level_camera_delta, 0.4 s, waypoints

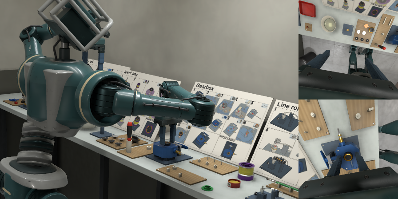R 98 536 1802, 0 100 0, -75 0 -66, 42. L -231 284 2043, 0 100 0, 64 0 -76, 110. Base. Camera 1416, 1 20 98, 100 -5 0

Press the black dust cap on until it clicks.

R499492500500500500506 L500500500 B500500500
